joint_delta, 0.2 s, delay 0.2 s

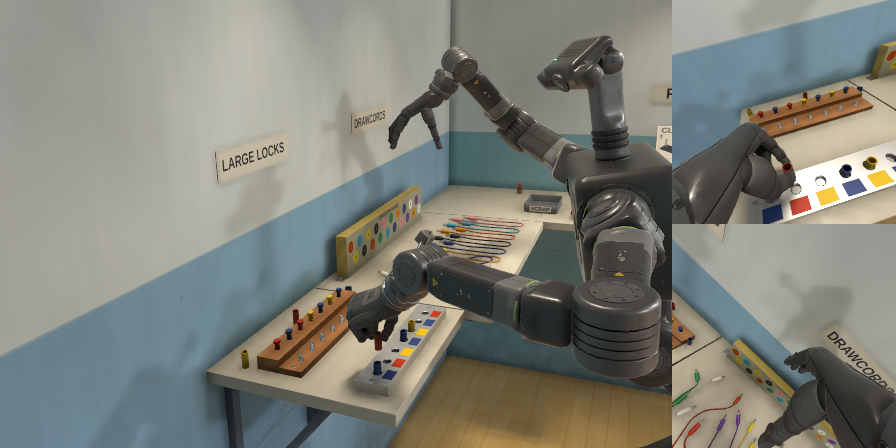R joints 118 60 -64 106 -96 102 -137, 479 -293 325, 0 0 -100, 100 0 0, 96, tips 15 -12 123, 21 106 124, 4 106 125, -13 107 122, -28 104 102. L joints 62 84 -56 122 82 -46 42, 459 280 71, -3 -42 -91, -100 8 -1, 1, tips 16 -34 124, 16 -57 125, 7 -45 63, -10 -41 57, -21 -41 51. Torso joints 178. Base. Camera 224 1294 583, 28 -92 -28, -96 -28 -4

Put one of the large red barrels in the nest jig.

Rt500500500 L475521487510522535454499t500490497i502511496m500500500r500498499l500500500 B500500500
